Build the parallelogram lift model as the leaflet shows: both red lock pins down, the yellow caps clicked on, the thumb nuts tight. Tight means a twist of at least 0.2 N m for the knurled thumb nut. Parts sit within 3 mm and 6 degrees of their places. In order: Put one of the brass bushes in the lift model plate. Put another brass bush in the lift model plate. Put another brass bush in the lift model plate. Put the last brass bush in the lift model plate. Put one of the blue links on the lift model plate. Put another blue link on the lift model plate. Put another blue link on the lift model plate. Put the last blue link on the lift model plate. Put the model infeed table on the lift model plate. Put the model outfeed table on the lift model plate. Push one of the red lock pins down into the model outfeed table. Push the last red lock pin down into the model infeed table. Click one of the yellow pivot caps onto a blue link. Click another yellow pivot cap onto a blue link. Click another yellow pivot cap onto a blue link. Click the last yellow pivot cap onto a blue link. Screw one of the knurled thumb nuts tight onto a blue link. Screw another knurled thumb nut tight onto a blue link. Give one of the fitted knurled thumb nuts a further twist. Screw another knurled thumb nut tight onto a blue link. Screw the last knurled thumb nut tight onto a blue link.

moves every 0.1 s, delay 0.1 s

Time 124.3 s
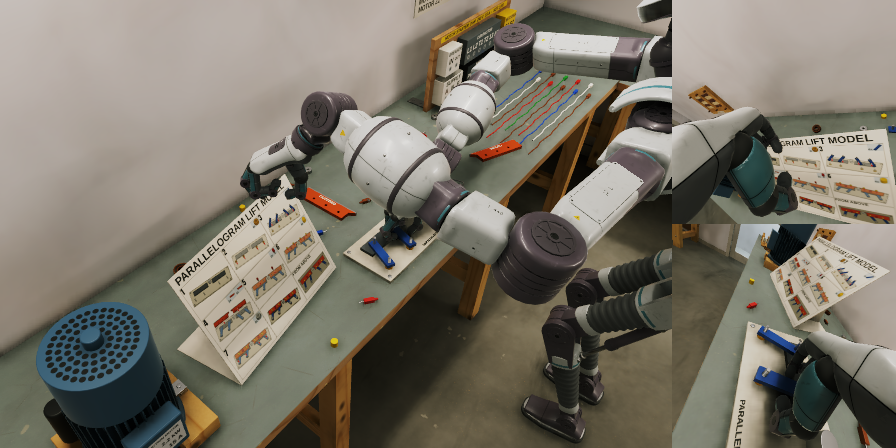C542 R545769533499600500409499458020t525529633i525585635m509555582e632675634 L467688474500600500600500501021t524471633i525412635m509446592e580657400

Rm500500506
Rt500501500m500499506
hold
hold
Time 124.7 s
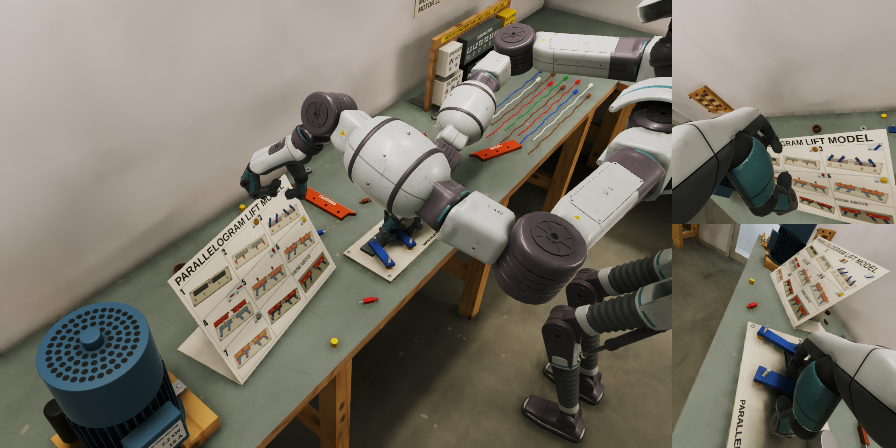C542 R545769533499600500409499458020t524530633i525586635m509555591e632675634 L467688474500600500600500501021t524471633i525413635m509446592e580657400

R499500500500497500500
R498500501501494500500
R497500501501492500500
R497500501500491499500
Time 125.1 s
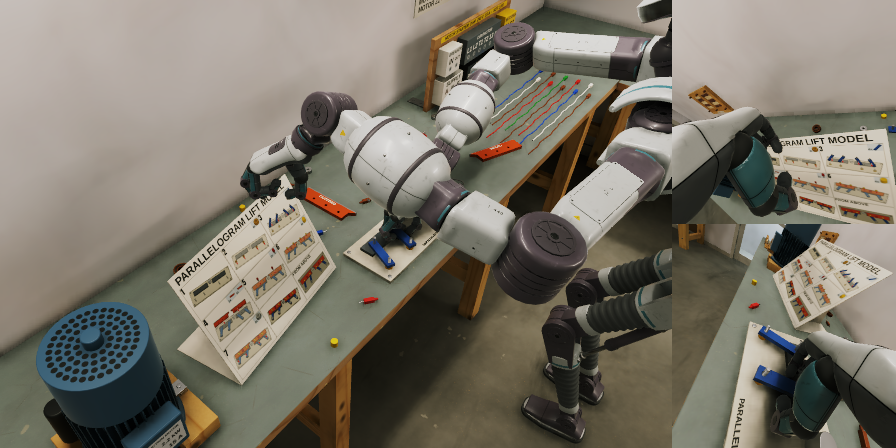C542 R545769533499600501411499454019t524531633i525586635m509554593e632674633 L467688474500600500600500501021t524471633i525413635m509446592e580657400

R497500501500493499500
R498500501500496500500
R499500501500498500500
hold
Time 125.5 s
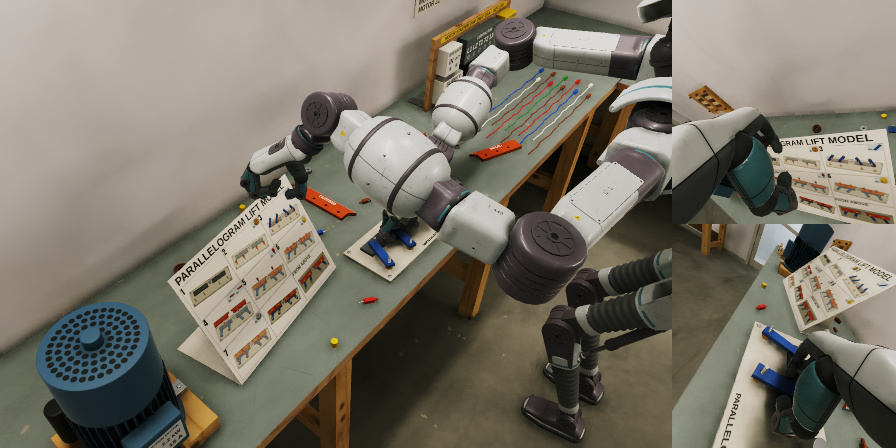C542 R544768533499600501416500446019t524531633i525586635m509554593e631671633 L467688474500600500600500501021t524471633i525413635m509446592e580657400

hold
Rt500501500i500498500
Rt500504500i500495500
hold
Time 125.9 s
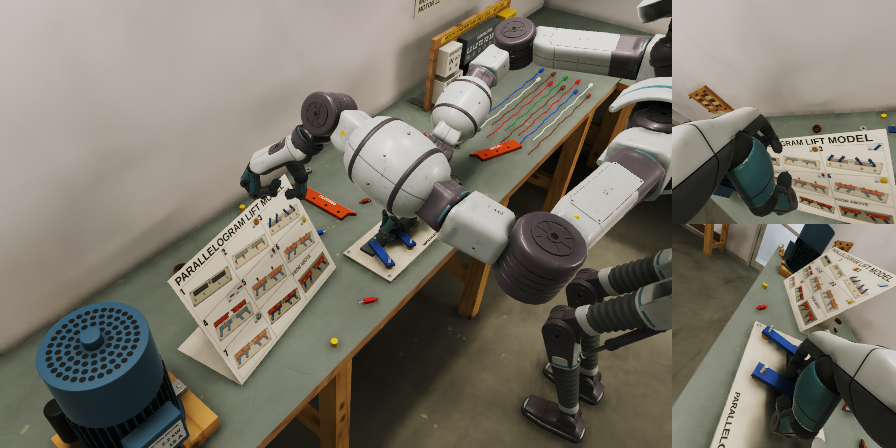C542 R544768534499600501416500445018t524531633i525585635m509554593e631670633 L467688474500600500600500501021t524471633i525413635m509446592e580657400

Rt500504500i501495500
Ri501495500
Rt500502500i501495500
Rt500502500i500495500
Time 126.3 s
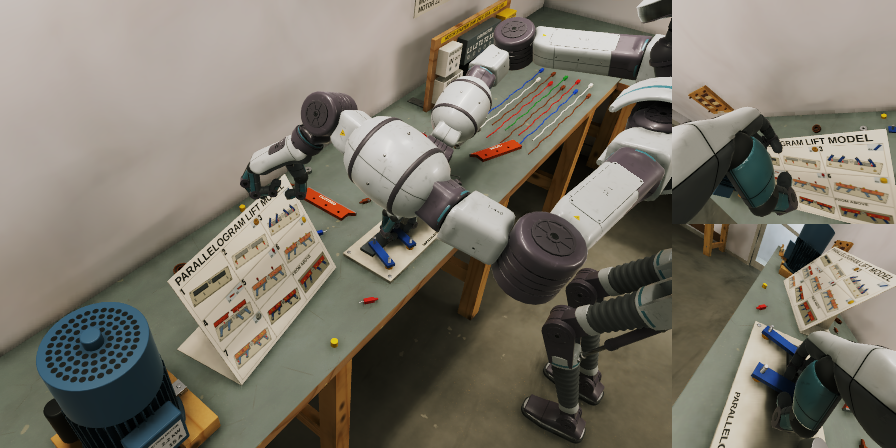C542 R544768534499600501416500445010t524535633i526578635m509554593e631670633 L467688474500600500600500501021t524471633i525413635m509446592e580657400

Rt500499500i500499500
Rt500501499i500498499m500500498
Rt500503498i500497498m500499496
hold
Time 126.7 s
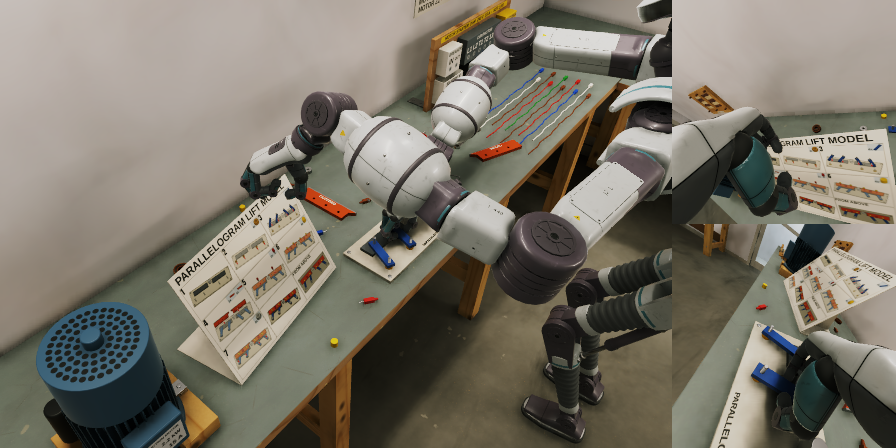C542 R544768534499600501416500445010t524535633i526577635m509554592e631670633 L467688474500600500600500501021t524471633i525413635m509446592e580657400

Rt500504499i501495498m500500496
Rm500500496
Rm500500496
Rm500500496
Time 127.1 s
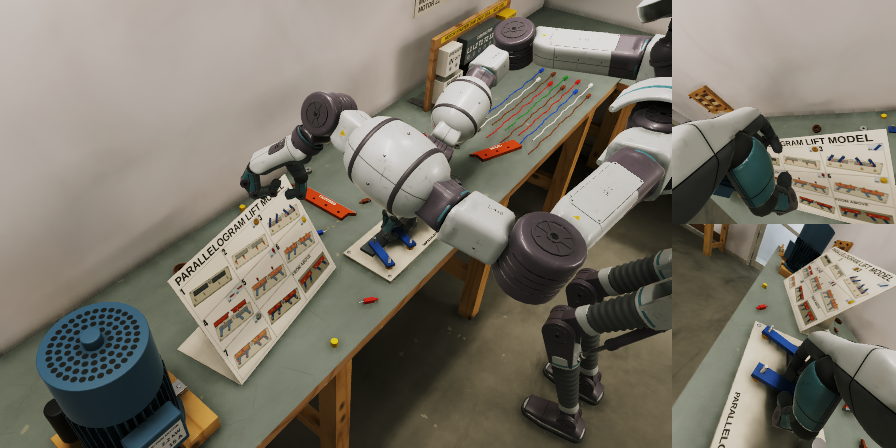C542 R544769534499600501416500445008t524536633i527576635m509554586e631670633 L467688474500600500600500501021t524471633i525412635m509446592e580657400

Rm500500496
R501500500500502500500
R501500501500503500500m500500497
R502500501500504500500
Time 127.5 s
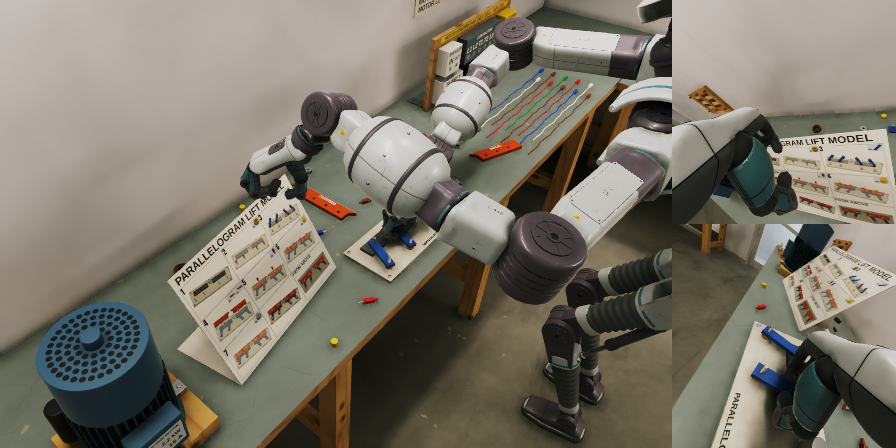C542 R544769534499600501415500447008t524536633i527576635m509554582e631670633 L467688474500600500600500501021t524471633i525412635m509446592e580657400

R502500501500505500500m500501498
R502500501500504500500
R501501501500503500500m500502498
hold
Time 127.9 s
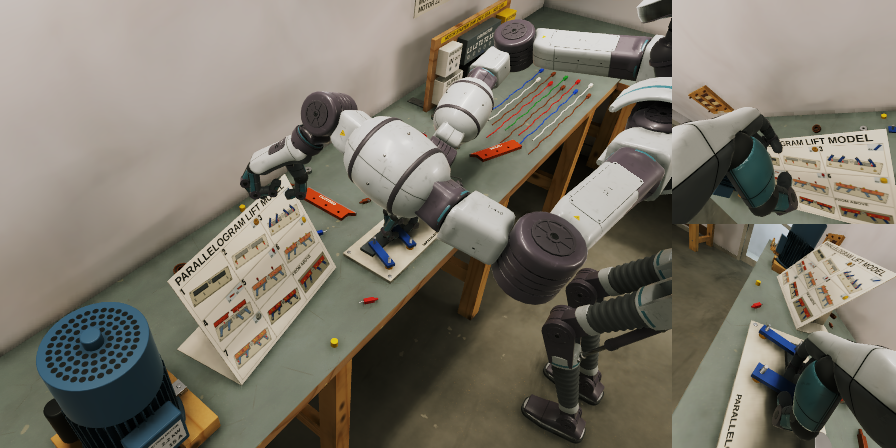C542 R544768534499600501412500452009t524536633i527576635m509555580e631672633 L467688474500600500600500501021t524471633i525412635m509446592e580657400

R501500500500501500500t500503499i500497499
Rt500501500i500499500m500499501
Rt500499500i500501500
hold
Rt500499500
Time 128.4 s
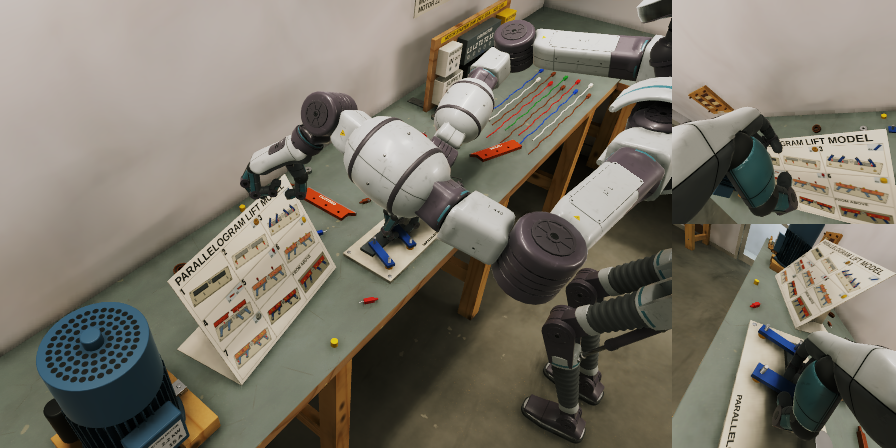C542 R545768534499600501412500453010t524535633i526578635m509555580e632673634 L467688474500600500600500501021t524471633i525412635m509446592e580657400

Rt500498500i500501500
Rt500496500i500503500
Rt500493500i499509500m500499504
Rt500496500i499507500m500500507
Rt500499500m500500508
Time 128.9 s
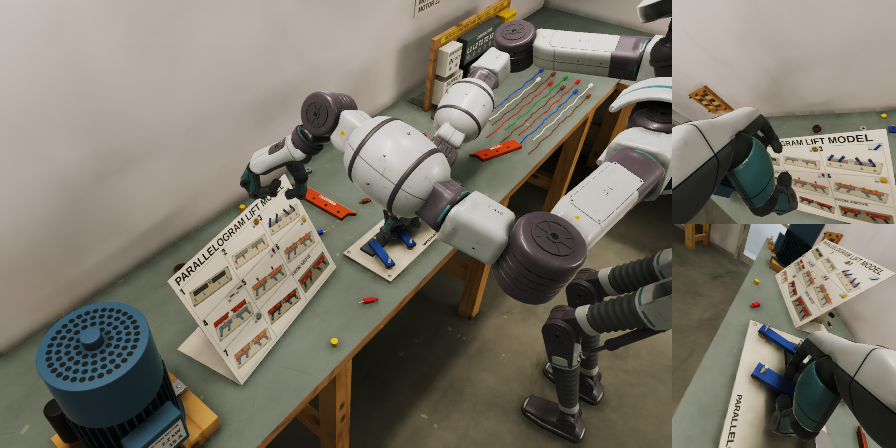C542 R544768534499600501412500453018t524530633i526583635m509554582e632673634 L467688474500600500600500501021t524471633i525413635m509446592e580657400

Rt500502500i499502500m500500508
Rm500500506
Rm500500504
hold
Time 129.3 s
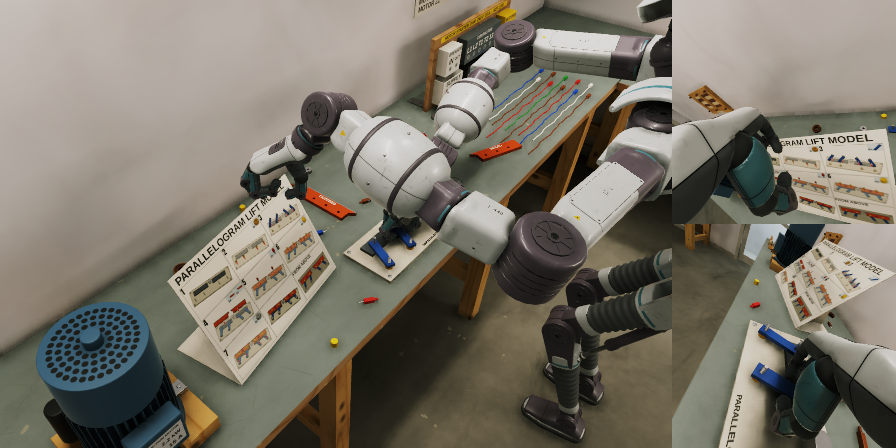C542 R544768534499600501412500453019t524531633i525586635m509554591e632673634 L467688474500600500600500501021t524471633i525412635m509446592e580657400

hold
Ri500501500 Lt501501501i500499502m499500501
Rm500500501 Lt501507510i500490512m499499514
Lt501522519i501474519m498487539
Lt501535518i504464515m499452557
Lt498534508i508471505m501429545
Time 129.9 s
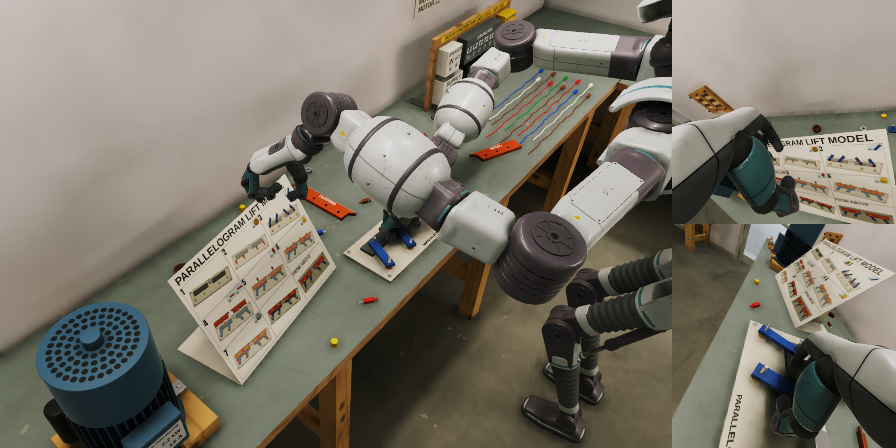C542 R544768534499600501412500453019t524531633i525586635m509554593e632673634 L467688474500600500600500501036t525479644i525400649m508445609e580657400

Lt496522500m502447521
Li505495499m502469502
Lm501487500
Ri499500501
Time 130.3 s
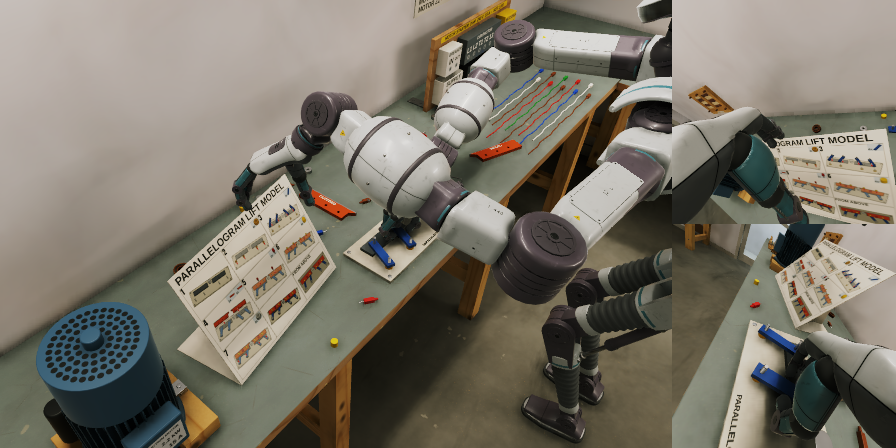C542 R544768534499600501412500453019t524531633i525586635m509554593e632673634 L467688474500600500600500501118t522513652i533371654m509379654e580657400

hold
hold
R500492501t500498500i499502500 L498503508500498500500t500499500i500501500
R500483501 L496506517500496500500
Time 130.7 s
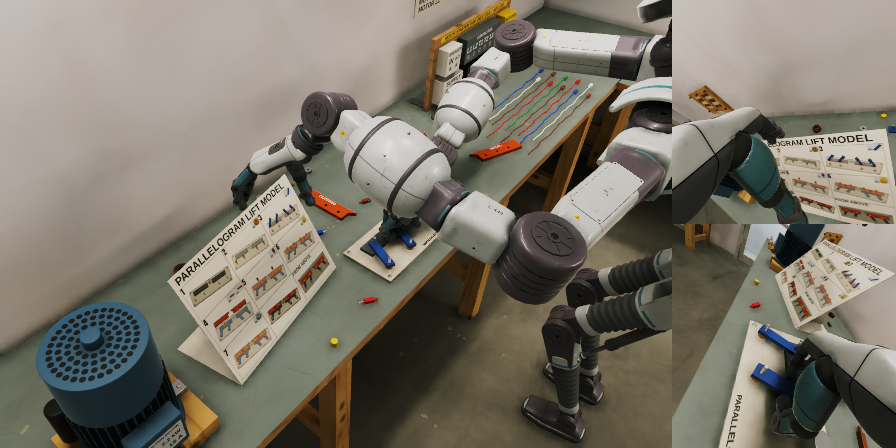C542 R545768534499600501412500453019t524531633i525586636m509554593e632673634 L467688474500600500600500501119t521514652i534370654m509370655e580657400

R500475502500501500500t500498500i500502500 L494510530500494500500
R503474504500502500500 L493513539500492500500
R511477514500505500500 L491516549499490500500
R521484526500509500500 L490518555499489500500
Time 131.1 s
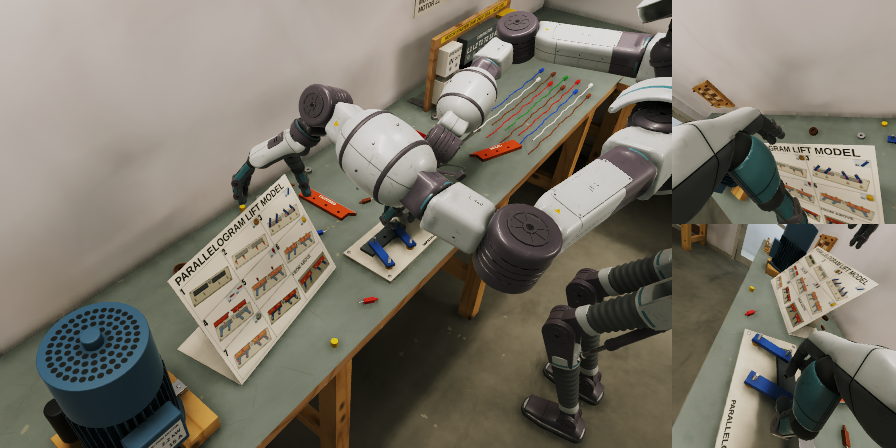C542 R545759535499600501411500454022t524529633i525588636m509554593e632667636 L465691485500600501600500509119t521512652i534371654m509370655e573659407

R529488539500513500500 L489519558499489500500e467507547
R534490546499514500500 L490518559499489501500
R536491549500515499500 L490517558499488501500
R538492548500516499500e539495538 L490519557499488501500
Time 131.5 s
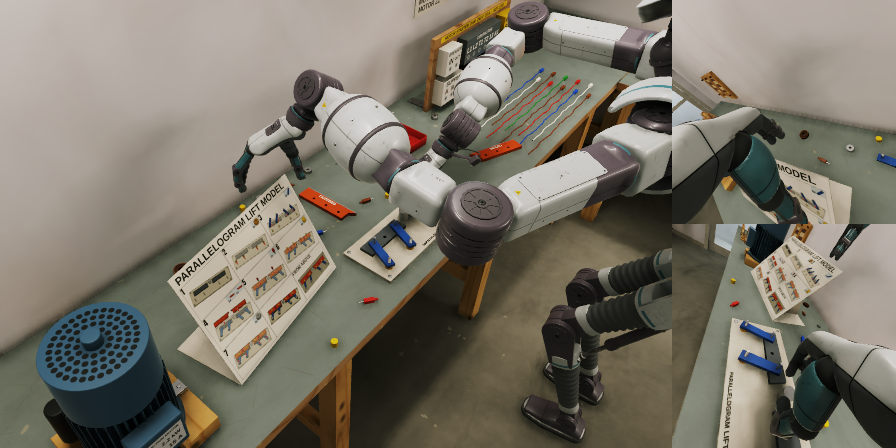C542 R556753549498600501405499469022t524529633i525588636m509554593e644665650 L461699508500600500597500525119t521512652i534371654m509370655e560662426

R537492548500516499500 L489519557500489501500
R537494549500515499500 L489520557500489501500e479508559
R537494549501515499500 L490519557500488501500e481506563
R538494549501516499500 L490518557499488501500e485505565
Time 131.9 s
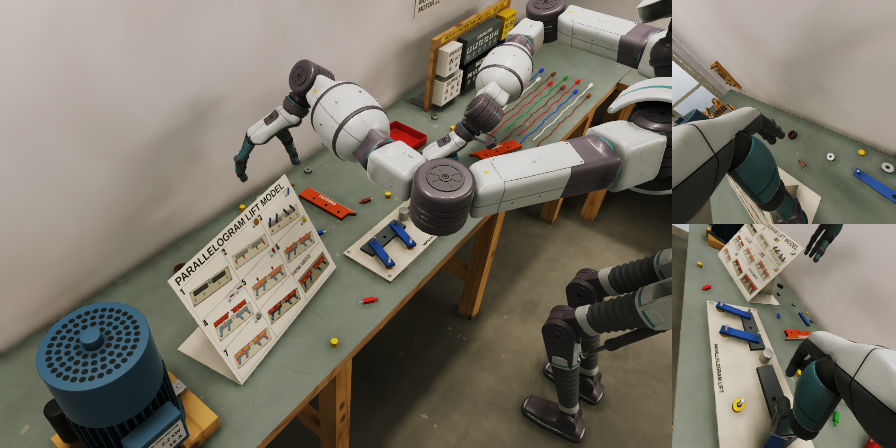C542 R573750572499600500400499494022t524529633i525588636m509554593e661664665 L456708534500600500590501543119t521513652i534371654m509370655e550666450

R538493549500516499500 L490519555499489501500
R537494549500516499500 L490522551499490501500
R537494549501516499500 L492533542500489501500
R537494548501516499500e550493520 L493545533500489501500
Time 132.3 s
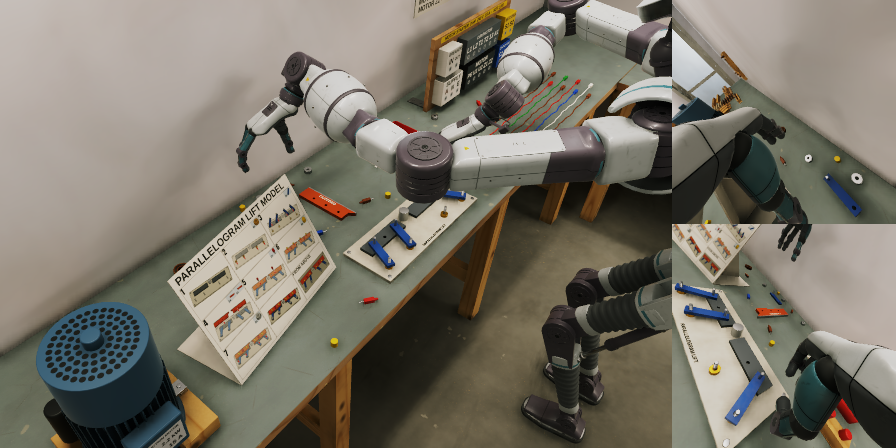C542 R589747593499600500402498517022t524529633i525588636m509554593e682663677 L452717557499600499582501557119t521513652i534371654m509370655e545669477

R537493548500515499500e552490517 L495555522500489501500
R537493548500515499500 L496557515500489501500
R537493549501516499500 L498559508500490501500e507525529
R537493549501516499500 L499556506500492501500e507522526
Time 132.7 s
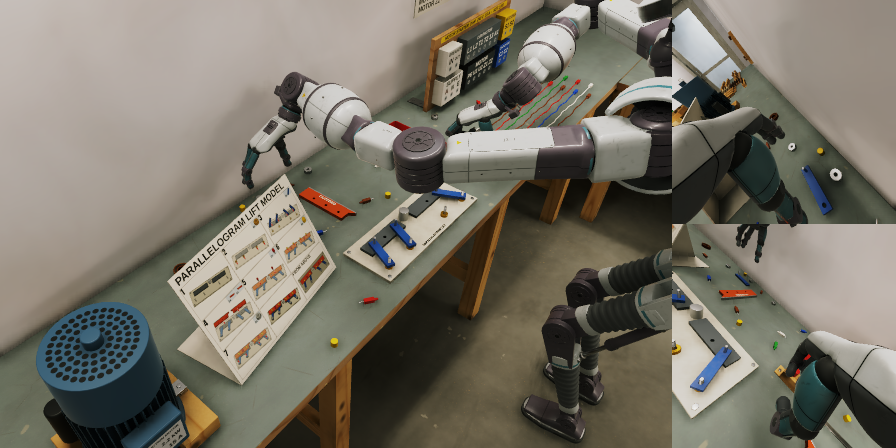C542 R605744613499600501408499539022t524529633i525588636m509554593e705661684 L451739565500600499572501569119t521513652i534371654m509370655e546678496

R537493549500516499500 L499547503500495501500e507518518
R537493548500516499500 L500538501
R537493549501516499500 L500524499
R537493548501515499500e556495498 L500516499
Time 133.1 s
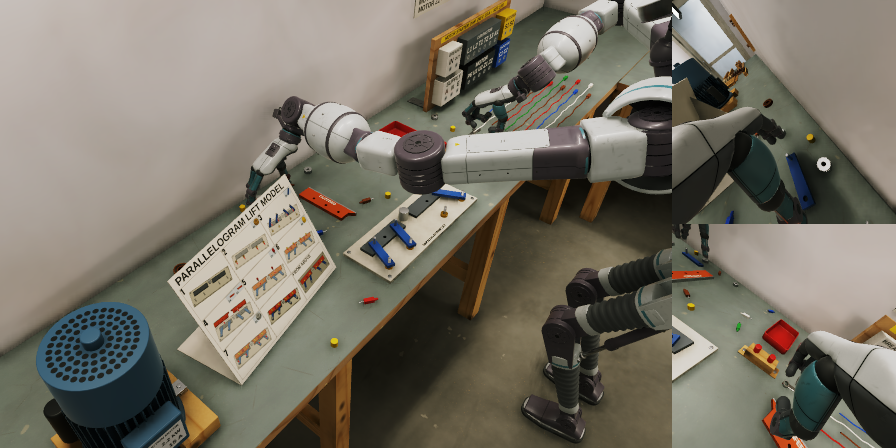C542 R621741633499600501419499559022t524529633i525588636m509554593e729659687 L450758567499600498567502574119t521513652i534371654m509370655e549686505

R537492549500515499500e555495494 L500508500
R537493549500515500500e555497491 L500505500
R536493548501512500500e556499489
R535494546501508499500e555498487
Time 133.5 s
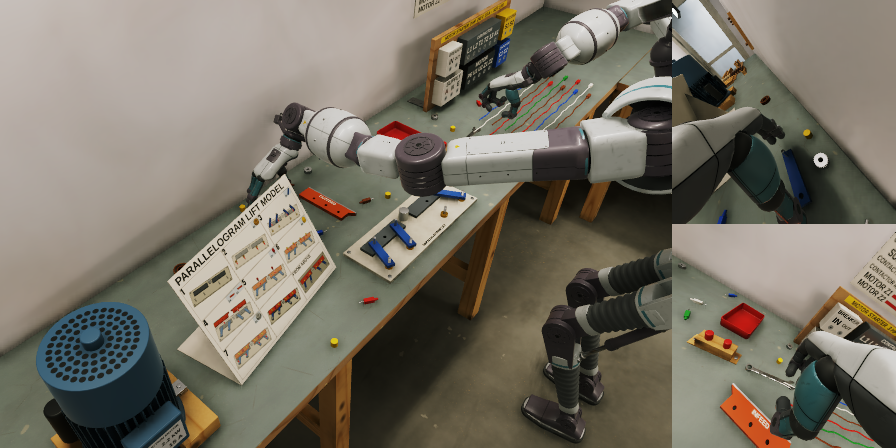C542 R637738654499600501434499575022t524529633i525588636m509554593e754658685 L450761567499600499568502574119t521513652i534371654m509370655e550688506

R530494539500504499500
R523495531500502500500
R516496521
R510499514 L500501500
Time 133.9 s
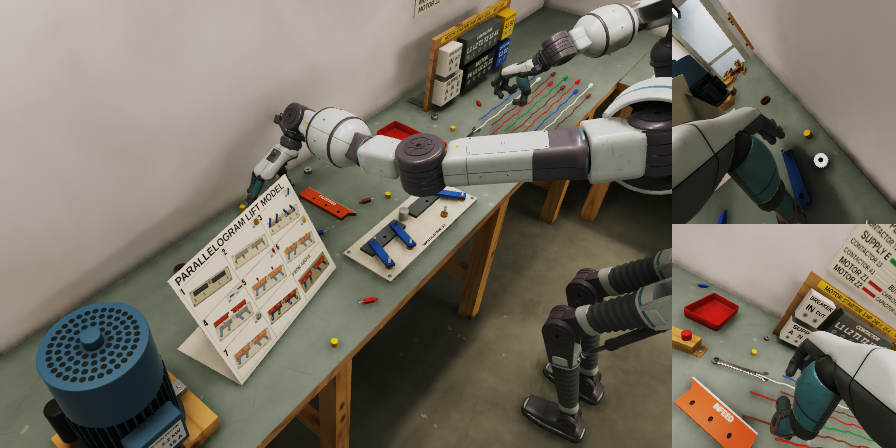C542 R649735669500600501438499578022t524529633i525588636m509554593e774658679 L450761567499600499568502574119t521513652i534371654m509370655e550688506

R505500507
hold
hold
hold
hold
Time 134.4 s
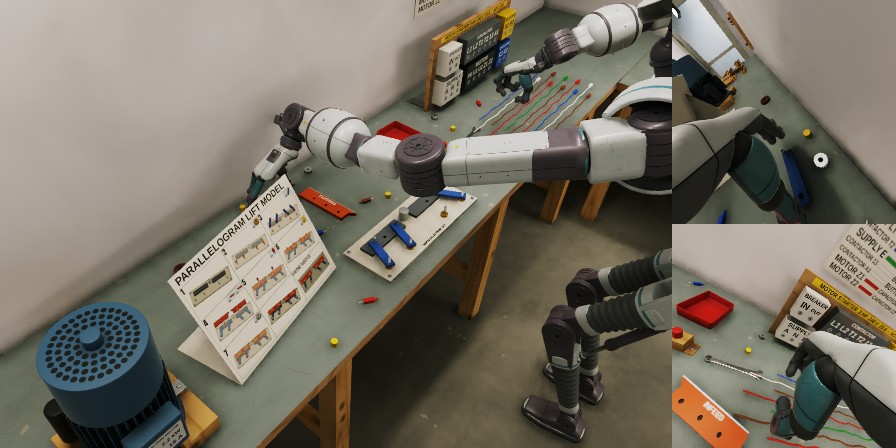C542 R651735672500600501438499579022t524529633i525588636m509554593e779659677 L450761567499600499568502574119t521513652i534371654m509370655e550688506

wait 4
L500506500
L500512500
L500516500
L500515500
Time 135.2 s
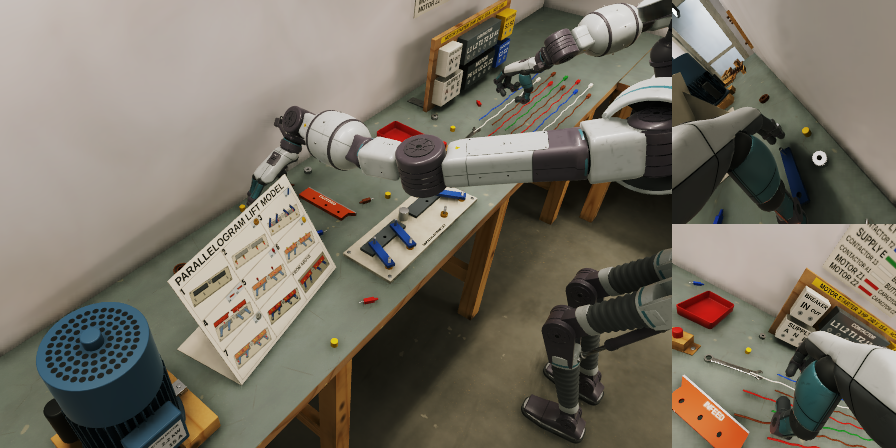C542 R651735671500600501438499579022t524529633i525588636m509554593e779658677 L450764566499600499568502574119t521513652i534371654m509370655e550689507

L500511500
L500508500
L500505500
L501505500
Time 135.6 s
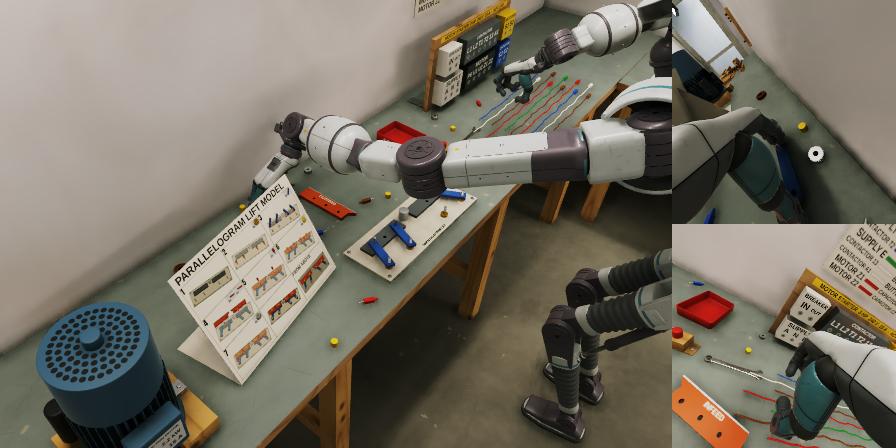C542 R651735671500600501438499578022t524529633i525588636m509554593e779658677 L450769567499600499568502574119t521513652i534371654m509370655e551692508

hold
hold
Lm500501499
Lt500492501i500507501m500503500
Lt500490501i500508501m500505500
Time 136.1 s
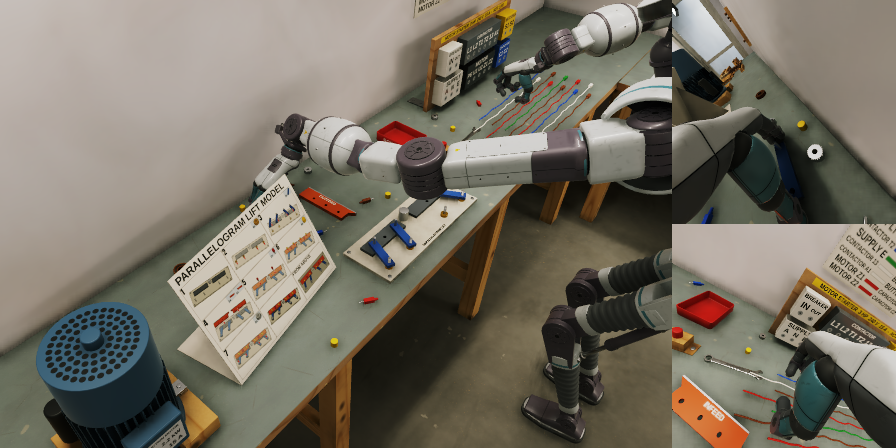C542 R651735671500600501438499578022t524529633i525588636m509554593e779658677 L450769567499600499568502574119t521512652i534371654m509371654e551692509

Li500507501m500506500
Lt500494500i500505500m500505500
Lt500494500i500505500m500505500
Lt500498500i500499500m500505500
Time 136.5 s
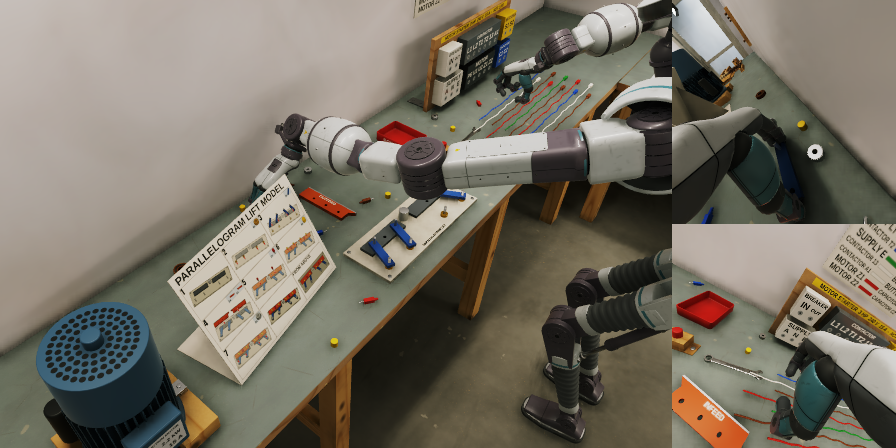C542 R651735672500600501438499579022t524529633i525588636m509554593e779658677 L450769567499600499568502574103t521502653i534380655m509377654e551692509

Lm500505500
Lm500505500
Lt500493501i500503500m500501500
Lt500488501i500506500m500503500
Lt500483501i500507501m500505500
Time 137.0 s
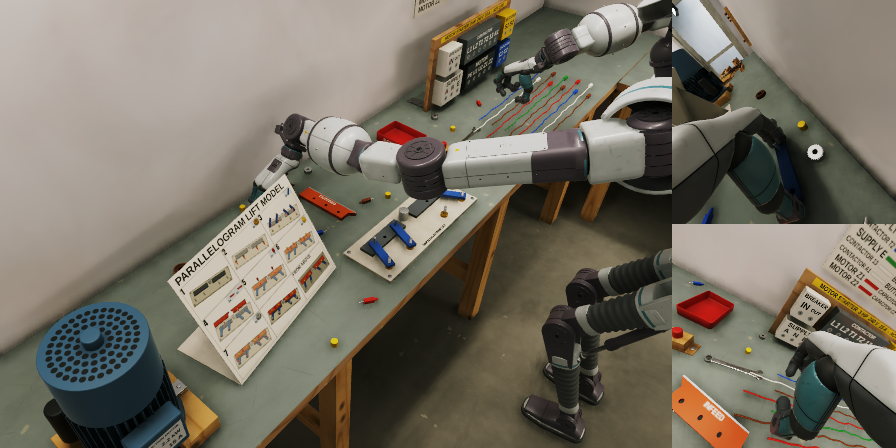C542 R651735671500600501438499578022t524529633i525588636m509554593e779658677 L450769566499600499568502574102t521502653i534379655m509380654e551692509

hold
Li499507501m500507500
hold
hold
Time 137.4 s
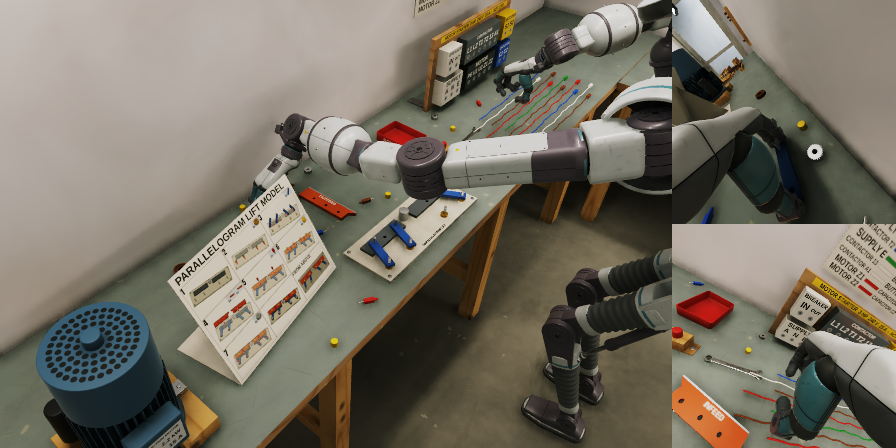C542 R651735672500600501438499579022t524529633i525588636m509554593e779658677 L451769567499600499568502574099t521500653i534380655m509380654e551692509

L500497500
L500492500
L501485500500502500500
L503478500500505500500
